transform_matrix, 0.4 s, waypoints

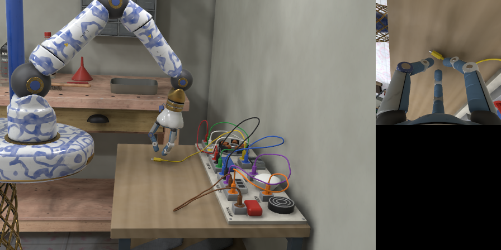R 422 217 47, -21 -1 -98, 98 4 -21, 22, tips 0 -19 146, 17 10 146, -16 9 146. Base. Camera 665 -1264 562, -10 96 -27, 99 13 6
matrix: -0.045 0.977 -0.208 0.422 0.999 0.045 -0.005 0.217 0.004 -0.208 -0.978 0.047; gripper: 0.022; thumb: 0.000 -0.019 0.146; index: 0.017 0.010 0.146; middle: -0.016 0.009 0.146
base: 0.000 0.000 0.000

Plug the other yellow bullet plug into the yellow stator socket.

matrix: -0.036 0.976 -0.215 0.420 0.999 0.035 -0.009 0.216 -0.001 -0.215 -0.977 0.038; thumb: 0.000 -0.020 0.146; index: 0.016 0.010 0.146
